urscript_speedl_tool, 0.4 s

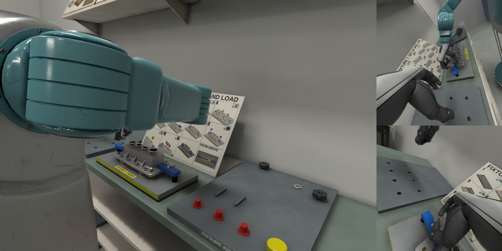R -239 270 786, -15 99 3, 22 0 98, 9, tips 18 30 107, 18 63 108, 6 45 64. L -409 149 885, 0 100 0, -99 0 12, 65, tips 15 -7 125, 21 -87 125, 4 -87 125. Base. Camera 355, 1 25 97, 100 -4 0

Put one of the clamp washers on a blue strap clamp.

speedl(in_tool([0.002, 0.003, 0.012, 0.00, 0.00, 0.00]), a=5) # right
rq_move(255) # right
set_thumb([0.000, 0.000, 0.000]) # right
set_index([0.000, 0.000, 0.000]) # right
set_middle([0.000, 0.000, 0.000]) # right
speedl(in_tool([0.000, 0.000, 0.000, 0.00, 0.00, 0.00]), a=5) # left
rq_move(83) # left
set_thumb([0.000, 0.000, 0.000]) # left
set_index([0.000, 0.000, 0.000]) # left
set_middle([0.000, 0.000, 0.000]) # left
set_base([0.000, 0.000, 0.000])
